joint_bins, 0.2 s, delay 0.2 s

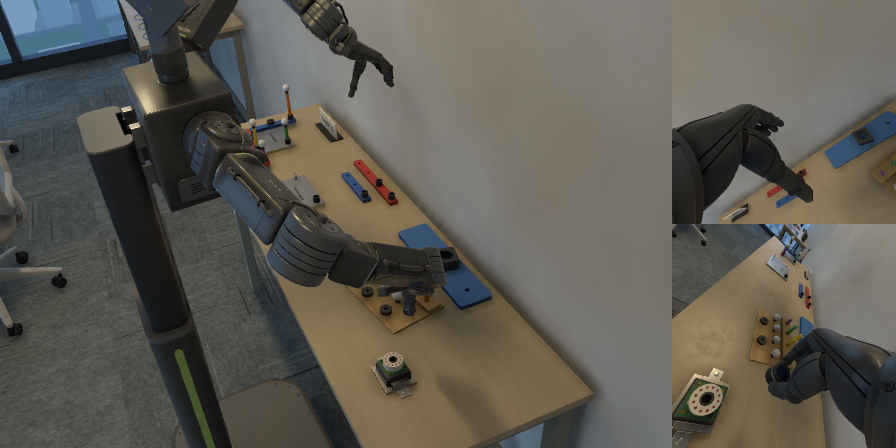R joints 64 88 -102 102 128 -40 -87, 353 -376 158, 0 0 -100, 32 95 0, 12, tips 13 22 104, 12 55 105, 5 38 53, -9 35 47, -18 35 43. L joints 135 16 -114 110 90 -67 93, 474 -16 482, 0 0 -100, -100 0 0, 81, tips 13 10 103, 18 -89 104, 3 -90 105, -11 -90 102, -24 -88 86. Torso joints 877. Base. Camera -116 -1227 1079, 29 76 -58, 90 -42 -9

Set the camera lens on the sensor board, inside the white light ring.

119 115 124 111 133 118 94 0 128 128 128 128 128 128 128 128 128 128 128 128 128 128 128 128 128 128 128 128 128 128 255 128 128 128 128 128 128 128 128 128 128 128 128 128 128 128 128 128 128 128
